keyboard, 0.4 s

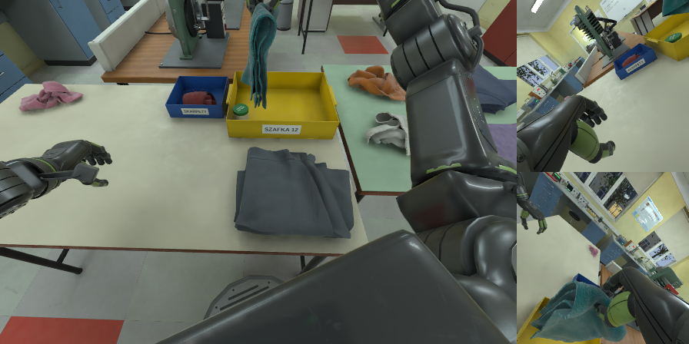R 5 166 587, -25 96 14, -95 -27 16, 9, tips 14 36 123, 21 61 125, 4 61 125, -13 58 122, -27 58 110. L -373 390 285, -5 97 25, 20 26 -95, 40, tips 15 -19 124, 21 -74 126, 4 -74 125, -13 -75 122, -27 -76 109. Base. Head -22 54. Camera 515, 0 81 59, 100 0 0

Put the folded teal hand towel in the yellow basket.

R> a2 x9 L> a1 f1 B -5 -11 0.1
